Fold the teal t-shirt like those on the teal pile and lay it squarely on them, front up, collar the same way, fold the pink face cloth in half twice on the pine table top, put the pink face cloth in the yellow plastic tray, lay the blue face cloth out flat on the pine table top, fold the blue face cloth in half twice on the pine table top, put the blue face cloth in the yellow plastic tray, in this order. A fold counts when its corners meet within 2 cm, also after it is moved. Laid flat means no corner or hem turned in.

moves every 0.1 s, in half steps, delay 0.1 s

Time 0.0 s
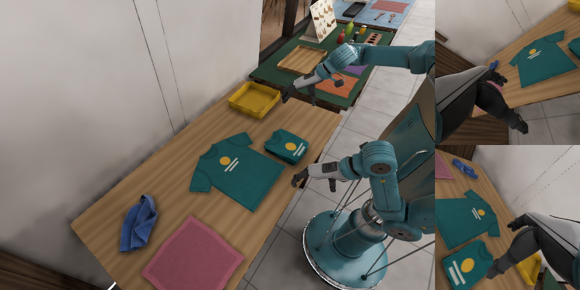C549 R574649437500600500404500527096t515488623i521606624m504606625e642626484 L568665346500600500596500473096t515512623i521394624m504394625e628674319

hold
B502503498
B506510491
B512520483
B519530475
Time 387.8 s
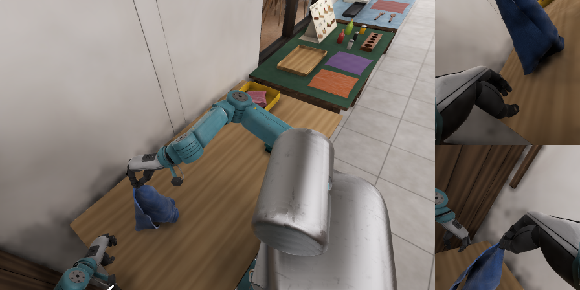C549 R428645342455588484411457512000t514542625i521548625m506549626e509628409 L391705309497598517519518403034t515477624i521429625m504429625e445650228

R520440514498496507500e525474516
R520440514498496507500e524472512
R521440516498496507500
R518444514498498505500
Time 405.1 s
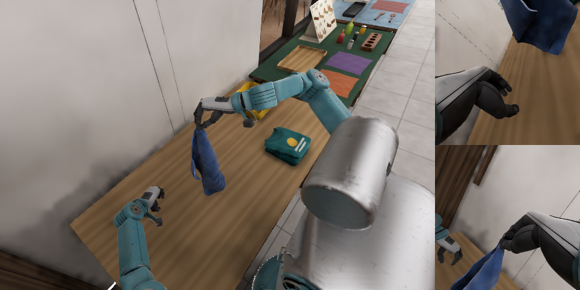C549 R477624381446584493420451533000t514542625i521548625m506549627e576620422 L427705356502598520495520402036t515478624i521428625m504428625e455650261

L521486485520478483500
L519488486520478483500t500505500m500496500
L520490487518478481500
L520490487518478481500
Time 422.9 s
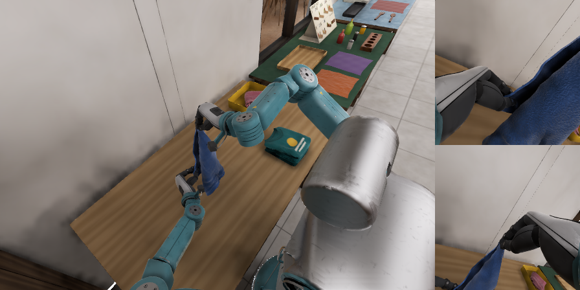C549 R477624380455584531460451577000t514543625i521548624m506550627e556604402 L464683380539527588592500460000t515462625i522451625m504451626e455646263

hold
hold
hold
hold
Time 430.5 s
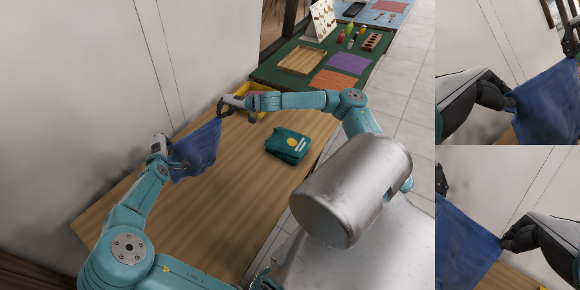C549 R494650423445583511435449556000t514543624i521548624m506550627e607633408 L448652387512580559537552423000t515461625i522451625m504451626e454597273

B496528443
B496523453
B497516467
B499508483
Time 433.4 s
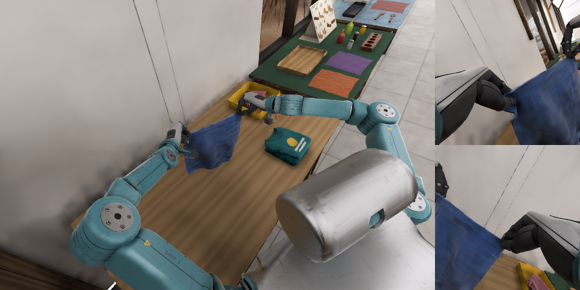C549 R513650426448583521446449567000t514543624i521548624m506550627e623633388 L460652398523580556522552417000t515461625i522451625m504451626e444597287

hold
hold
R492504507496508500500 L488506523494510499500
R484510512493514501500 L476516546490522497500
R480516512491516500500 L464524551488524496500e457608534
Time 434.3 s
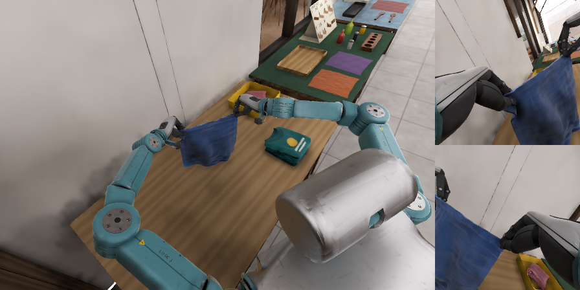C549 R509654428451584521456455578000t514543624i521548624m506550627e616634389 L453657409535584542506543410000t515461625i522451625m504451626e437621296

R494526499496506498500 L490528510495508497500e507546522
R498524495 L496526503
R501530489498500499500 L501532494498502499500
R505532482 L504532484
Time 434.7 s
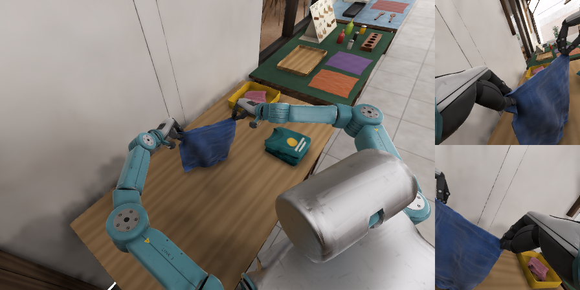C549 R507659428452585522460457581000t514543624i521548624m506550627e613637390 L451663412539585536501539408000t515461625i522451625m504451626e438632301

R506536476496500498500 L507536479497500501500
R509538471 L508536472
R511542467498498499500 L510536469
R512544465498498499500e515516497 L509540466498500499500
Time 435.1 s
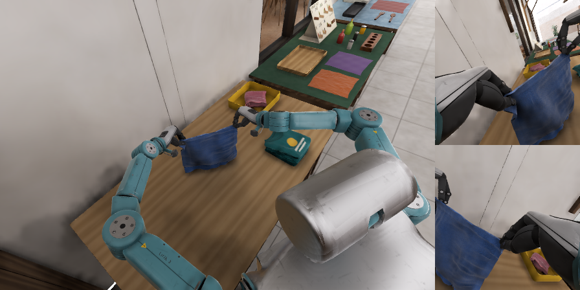C549 R508667423453586520459458581000t514543624i521548624m506550627e615641389 L452671407539585535501538407000t515461625i522451625m504451626e435635297

R513542464498498499500 L510540464
R511540463498498499500 L510538464498502499500
R512542465 L509538466497502501500
R511540467499498497500 L508536468
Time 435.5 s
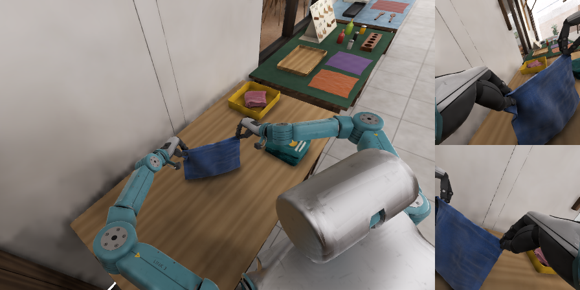C549 R511676415453586519458459581000t514543624i521548624m506550627e618645389 L454679400539585534501537407000t515461625i522451625m504451626e432637291

R511538467 L511536467
R510538464498498499500 L509536466498500499500
R510538464 L509536466
R510538464498500499500e504518497 L509536466497502501500
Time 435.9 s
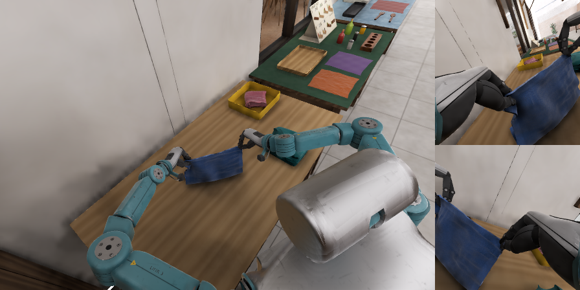C549 R513684408454587518456460581000t514543624i521548624m506550627e620650388 L456687393539586534501536407000t515461625i522451625m504451626e429638285

R511540463498500499500e504516497 L510536464
R512540461498498499500 L511536463
R512538461 L511536463498500499500
R512536461498498499500 L511536463
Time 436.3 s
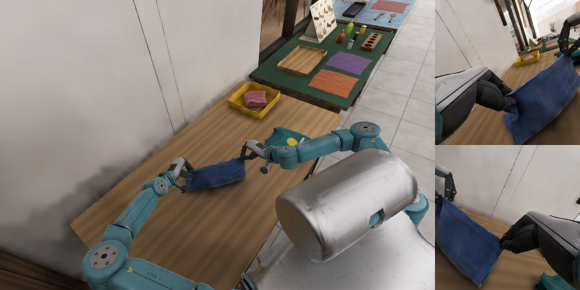C549 R515693399454587516456461581000t514543624i521548624m506550627e621654387 L458695385539586533500535406000t515461625i522451625m504451626e428640280

R512536461 L511534463
R512536461498498499500 L511532463
R510534460 L511532463498502499500
R512534461499498497500 L511530463
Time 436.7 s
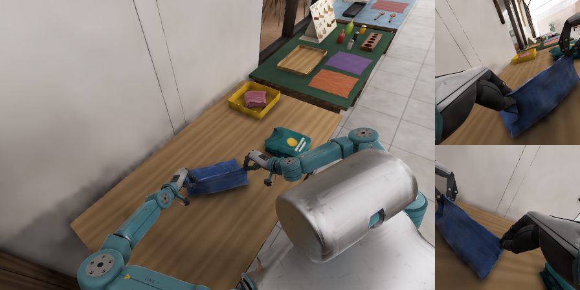C549 R518700391454587515454462580000t514543624i521548624m506550627e621660385 L460703377539586532500535406000t515461625i522451625m504451626e426641276

R512532461e498518495 L509528462497500501500
R512530461498498499500e498516495 L512528461
R511528458496498498500 L511526463
R511528458 L512526461498502499500
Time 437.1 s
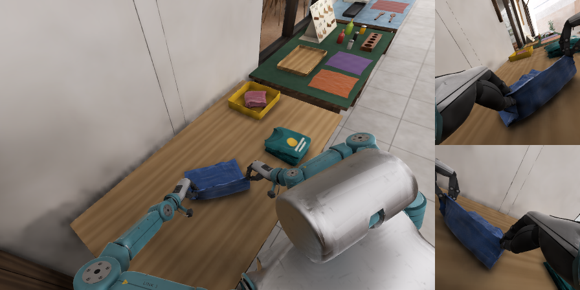C549 R520707382454588514453463580000t514543624i521548624m506550627e621665384 L463709369539587531500533406000t515461625i522451625m504451626e425641272

R511528458496498498500 L512524461
R512526461 L512522461497500501500e497508476
R512524461499498497500 L512522461497500501500e498504478
R513524459497498496500 L510522460e498502478
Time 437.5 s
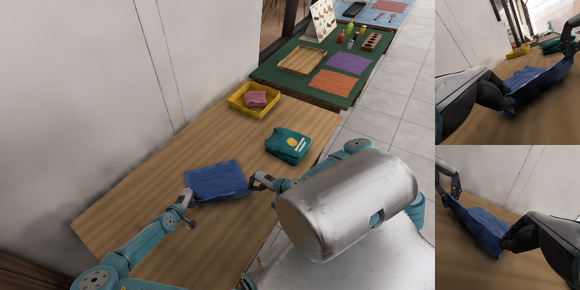C549 R523713373455589512452465580000t514543624i521548624m506550627e621670382 L465714361539587530500532405000t515461625i522451625m504451626e425643267

R513524459496498498500 L510520460498502499500
R511524458496498498500 L512520461
R512522456496498498500e493520492 L512518461
R513520459496498498500 L510518460497500501500
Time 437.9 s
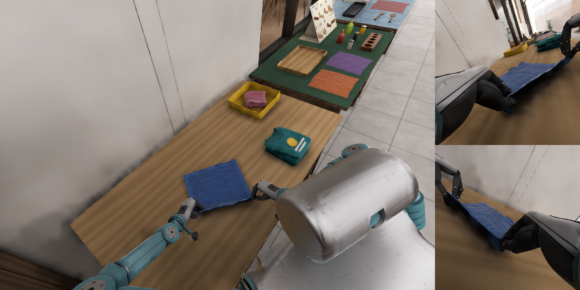C549 R525718364456590509450467580000t514543624i521548624m506550627e620675379 L467719352539588528499531405000t515461625i522451625m504451626e424644262

R512518461497498496500 L511516463
R507512474 L508508477
R503506490498498499500
hold
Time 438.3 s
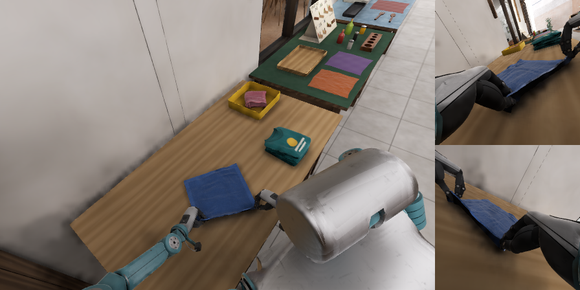C549 R528722357458590507448470580000t514543624i521548624m506550627e619679377 L469722345539588528499530405000t515461625i522451625m504451626e424644259

hold
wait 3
R502500501
hold
hold
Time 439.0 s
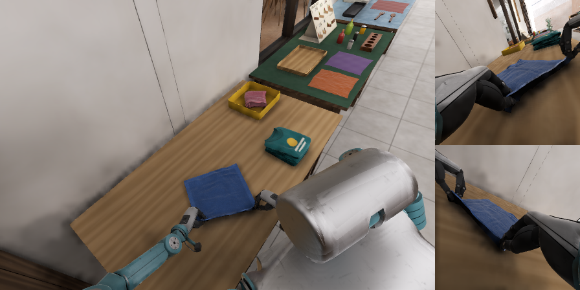C549 R528722357458590506448470580000t514543624i521548624m506550627e620679377 L470722345539588527499530405000t515461625i522451625m504451626e424644259

hold
R501502498498498499500 L500502491499502502500
R502504496497498496500 L502504483
R503504495496496495500 L503504481499500502500
R501504494495496497500 L503506481498500504500
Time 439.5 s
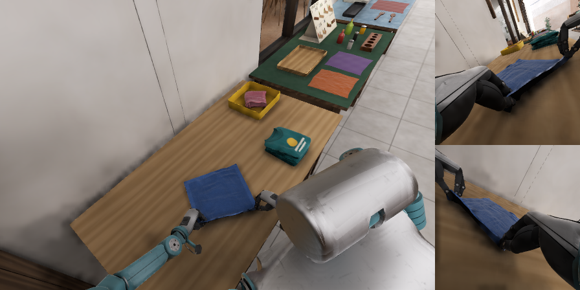C549 R528723356459591505446472580000t514543624i521548624m506550627e620679377 L470723343538588527498530405000t515461625i522451625m504451626e424644258

R502506496495496497500 L503504481498502504500
R502506496496496495500 L502504483498502504500e500502487
R501502498497498496500 L501502489
hold
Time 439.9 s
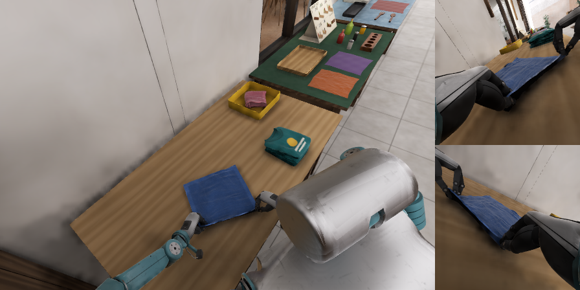C549 R528724355461592500443476579000t514543624i521548625m506550627e620678378 L471724339536590526497529404000t515461625i522451625m504451626e424643256

L500500500
hold
hold
R503500499498498499500t504518492i499493496m499495495 L499500497500502500500t502481492i498510495m501503497
R503500499498496499500t502497498i500510500m498511500 L501500494t501500498i499491501m500490499
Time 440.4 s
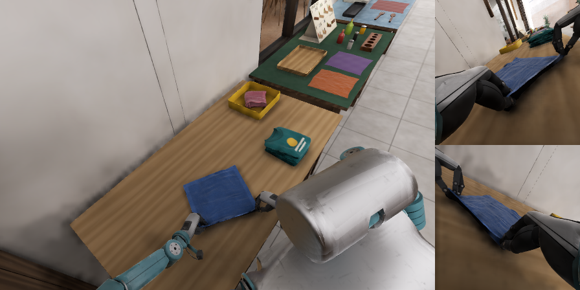C549 R528724355461592500443476579000t514543624i521548625m506550627e620678378 L471724339536590525497528404000t515461624i522451625m504451626e424643256

R504500500497494496500t502485500i501518501m499518498 L501498489500502500500t500515500i500481500m500476502
R505498498497494496500t501477501i501520501m500516499 L499498488498504499500t500518500i500481499m500480500
R505496498497494496500t500477501i500518500m500515498 L499498486498504499500t500517501i500485499
R507496499497496496500t500490500i500513499m500510498 L497498485497504501500t500507501i500494500
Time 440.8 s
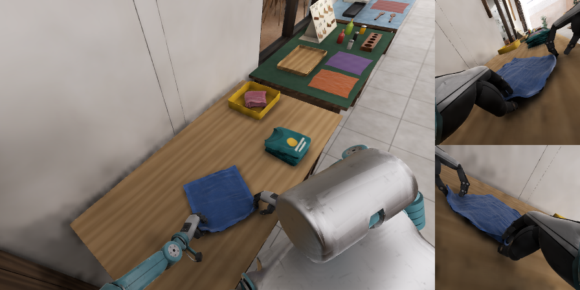C549 R529724354463593497440479577024t515528624i521567625m504568626e622676379 L471724337537590524495528404028t515474624i521432625m504430626e424643253

R507496499496496495500i500509499m500507498 L495498484499506502500t500501500
R510496498497494494500t500501500m500503499 L494498481498506499500t500499500
R514492503497494494500i500502500e510472510 L491496475498506499500m500501500
R521488507495494493500i500499501m500498501 L486494470498506499500
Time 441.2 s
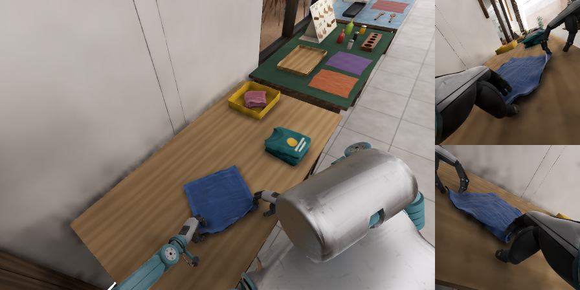C549 R531723354467594493436483575040t515522624i521577624m504577624e623673380 L470723333537590522491527404034t515477624i521429626m504428625e425644248

R525484513495494493500t500501500i500498501m500497501 L485490469497508501500
R525480518495496493500i499497501m500496501 L486486475497508501500
R518472526498500492500i499496500m500496500 L487472495499506502500
R510464532500504491500m500496500 L481460515499506502500
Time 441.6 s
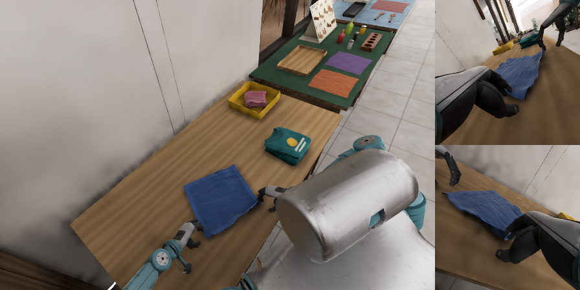C549 R537719357473596489433489573037t515523624i521575625m504574625e629666381 L467721327538591518486525404034t515477624i521429626m504429625e427646238

R499456540503510490500i500497500 L470448534499506502500
R493452546504514488500i500497500 L464442546499506502500
R488458548506516489500e472462519 L464446551
R485466549505514491500e471466516 L466458552497502501500
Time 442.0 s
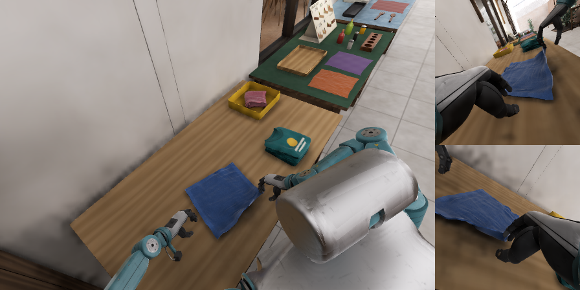C549 R537710366479598493438493578033t515523624i521571625m504571625e628658384 L460709334537591516481524405034t515477624i521429626m504429625e426644239

R484476546502512492500m501499501e476476512 L468474551496500503500
R483486545502512492500e477482508 L475486550495500504500e489486551
R482490547502512492500 L482492551496496507500
R479490548501510494500m500501500 L484494555494494511500
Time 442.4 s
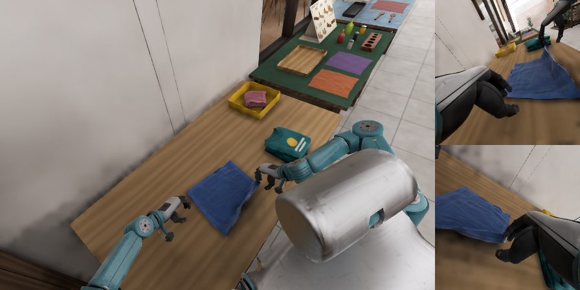C549 R533705376485599496445495584032t515523624i521570625m504570626e622652387 L454704345535593513480521404034t515477624i521429626m504429625e425641248

R476492549501510494500i500501500 L488496557492492511500
R474494549501510494500 L490496561492490511500
R471494550503510495500 L494496562492488514500
R468494551503508495500e465488506 L497496564492486516500
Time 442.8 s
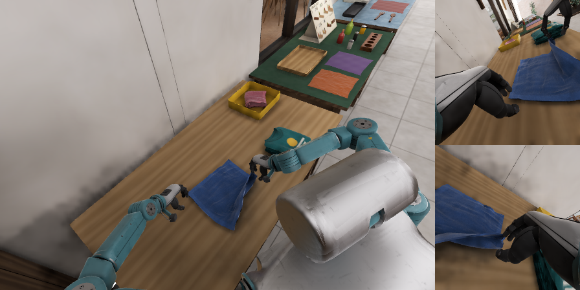C549 R528704387489599498451497587033t515523624i521571625m504571626e617650388 L451703358527596510485514402034t515477624i521429626m504429625e424637261

R467496553501508494500e461486504 L500496568492484519500e513470577
R465496554498508495500e460490503 L503496572491482520500e520484577
R461496552498508495500e456494502 L506498574491480520500
R462498550500508496500m500500499e456496502 L507498572492480519500
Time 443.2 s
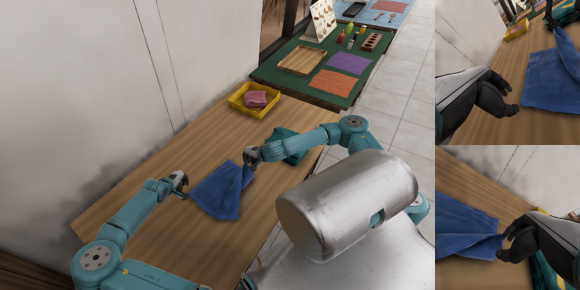C549 R521703398494600498457499590033t515523624i521571625m504571626e608648389 L451703372513599505496506400034t515477624i521429626m504429625e427631278

R476500532 L505498546495486513500
R490500510500502500500i500501500
Ri500501501 L498498499502498501500
hold
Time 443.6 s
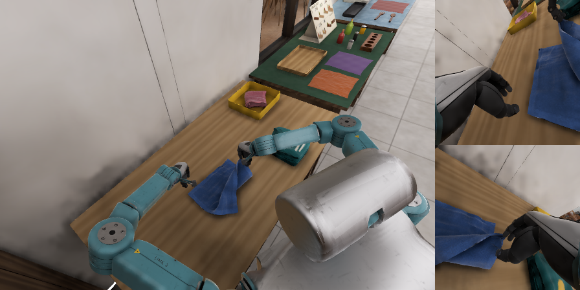C549 R517703404495600498460500591033t515523624i521571625m504571625e602647390 L452703380505600503503503400034t515477624i521429626m504429625e432628290

hold
Rm500499500
hold
Ri500500499 B500499501
B500498502
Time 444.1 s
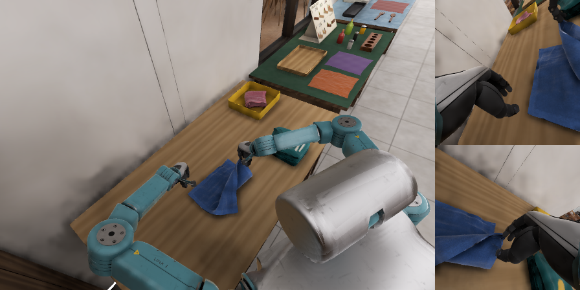C549 R517703404495600498460500591033t515523624i521571626m504571625e602647390 L452703380505600504504503400034t515477624i521429626m504429625e432628289

R503500499500502500500 B500496504
Rm500500501 B500495506
R502500496500502500500 B500493507
R502500496500504500500 B500492508
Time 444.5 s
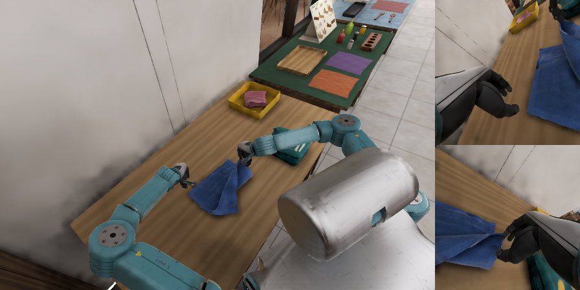C549 R517703404495600498459500591033t515523624i521571625m504571625e602647391 L452703379505600504505503400034t515477624i521429626m504429625e433628289

R502500497500504500500 B501491509
R500500496500504500500 B501490510
R500500496500506500500 B500488512
R503500495500506500500m500500499 B500487513
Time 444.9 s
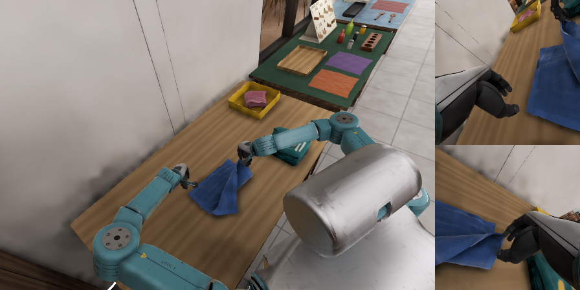C549 R517703404495600498459500591033t515523624i521571625m504571626e602648394 L452703378505600504508503400034t515477624i521429626m504429625e436628287

R503498495500506500500 B500486514
R502500497500506500500 B500486515
R502500497500506500500 B501485515
R503500495500506500500 B501485516
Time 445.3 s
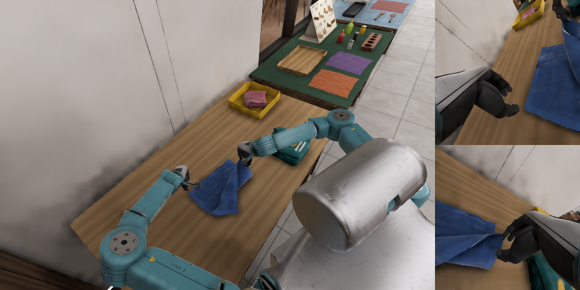C549 R517703404495600498459500591033t515523624i521571625m504571625e601648398 L453703376505600504512503401034t515477624i521429626m504429625e441628284

R503500495500506500500 B501484516
R503500495500506500500 B500484516
R502500494500508500500 B500484517
R502500494500508500500 B500484517
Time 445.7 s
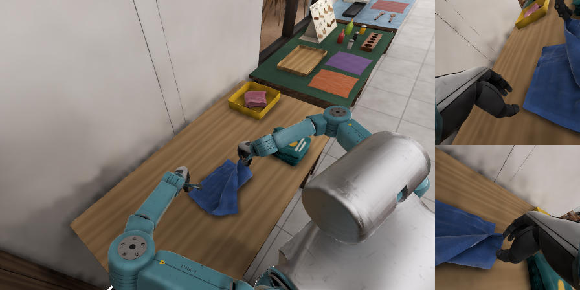C549 R517703404495600498459500591033t515523624i521571625m504571625e600648404 L454703374505600504517503402034t515477624i521429626m504429625e446628282

R502500494500506500500 B501484516
R504500495500506500500 B501484516
R504500495500506500500i499500501 B501485516
R502500494500506500500m500500501 B500486515
